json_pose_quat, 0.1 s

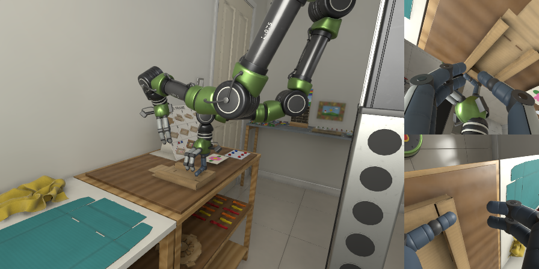R 422 119 860, -5 62 -78, 2 78 62, 39, tips 0 -29 129, 12 27 130, -12 28 130. L 542 129 974, -28 -1 -96, 51 -85 -14, 16, tips 0 17 145, 12 -16 147, -12 -16 146. Base. Camera -34 796 1195, 52 -83 -22, -84 -54 6
{"right": {"position": [0.422, 0.119, 0.860], "rotation": [0.028, 0.000, -0.943, -0.331], "gripper": 0.039, "thumb": [0.000, -0.029, 0.129], "index": [0.012, 0.027, 0.130], "middle": [-0.012, 0.028, 0.130]}, "left": {"position": [0.542, 0.129, 0.974], "rotation": [0.033, -0.952, -0.273, 0.137], "gripper": 0.016, "thumb": [0.000, 0.017, 0.145], "index": [0.012, -0.016, 0.147], "middle": [-0.012, -0.016, 0.146]}, "base": [0.000, 0.000, 0.000]}

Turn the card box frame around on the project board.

{"right": {"position": [0.438, 0.107, 0.855], "rotation": [0.010, -0.277, -0.916, -0.291], "thumb": [0.000, -0.029, 0.130], "middle": [-0.012, 0.027, 0.131]}, "left": {"position": [0.542, 0.128, 0.974], "gripper": 0.017, "index": [0.012, -0.017, 0.146], "middle": [-0.012, -0.015, 0.146]}}
